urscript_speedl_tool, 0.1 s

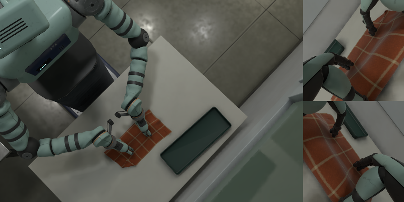R -131 1428 -27, 0 100 0, 84 0 -54, 81, tips 13 -9 103, 18 88 105, 3 89 105. L -41 1428 64, 0 100 0, -55 0 84, 81, tips 12 9 104, 18 -88 105, 3 -88 105. Base. Camera 1451, 0 99 13, 100 0 0

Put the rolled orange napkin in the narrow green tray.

speedl(in_tool([0.002, -0.001, 0.026, 0.00, 0.00, 0.00]), a=5) # right
rq_move(0) # right
set_thumb([0.000, 0.000, 0.000]) # right
set_index([0.000, 0.000, 0.000]) # right
set_middle([0.000, 0.000, 0.000]) # right
speedl(in_tool([0.003, 0.002, 0.026, 0.00, 0.00, 0.00]), a=5) # left
rq_move(0) # left
set_thumb([0.000, 0.000, 0.000]) # left
set_index([0.000, 0.000, 0.000]) # left
set_middle([0.000, 0.000, 0.000]) # left
set_base([0.000, 0.000, 0.00])
